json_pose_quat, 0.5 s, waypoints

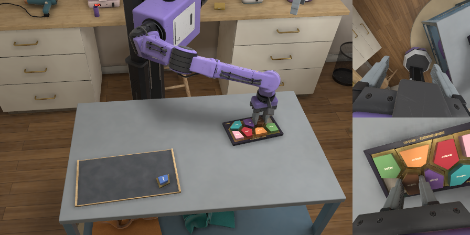R 598 -206 31, 0 0 -100, -73 -69 0, 34. L 551 211 340, 0 0 -100, 1 -100 0, 94. Base. Camera 821 -1256 1078, -36 60 -71, 86 51 0
{"right": {"position": [0.598, -0.206, 0.031], "rotation": [0.002, -0.918, 0.396, 0.001], "gripper": 0.034}, "left": {"position": [0.551, 0.211, 0.340], "rotation": [0.000, -1.000, -0.004, -0.002], "gripper": 0.094}, "base": [0.000, 0.000, 0.000]}

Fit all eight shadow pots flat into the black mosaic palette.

{"right": {"position": [0.599, -0.206, 0.025], "gripper": 0.028}, "left": {"rotation": [0.000, -1.000, -0.004, -0.001]}}
